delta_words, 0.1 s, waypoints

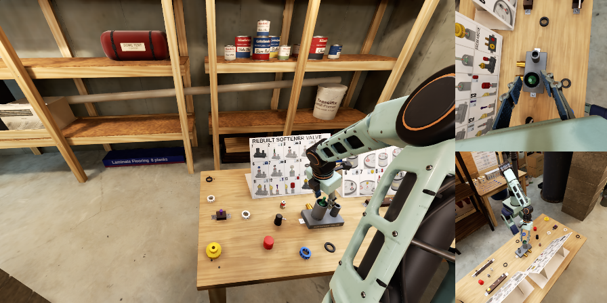R 384 556 492, 37 91 17, 42 0 -91, 50. Base. Camera 697, 0 56 83, 100 0 0

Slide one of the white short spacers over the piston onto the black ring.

R up 11 tipaway 0 B500500500
